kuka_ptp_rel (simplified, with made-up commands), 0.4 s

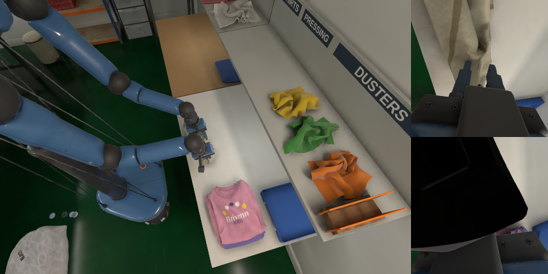R joints 2 11 82 9 -77 -91, 568 -201 114, 28 14 -95, 96 -5 27, 3. L joints -30 26 54 2 -62 118, 569 -74 82, 25 -17 -95, 97 -1 26, 30. Torso joints 831. Base. Camera 481 -612 1002, 10 50 -86, 97 -24 -3

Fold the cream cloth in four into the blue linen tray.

R: PTP_REL {A1 0.07, A2 0.13, A3 -0.26, A4 0.05, A5 0.07, A6 -0.08}
R: GRIP(5.3)
L: PTP_REL {A1 3.09, A2 -2.70, A3 13.22, A4 -0.31, A5 -17.49, A6 -2.17}
L: GRIP(40.0)
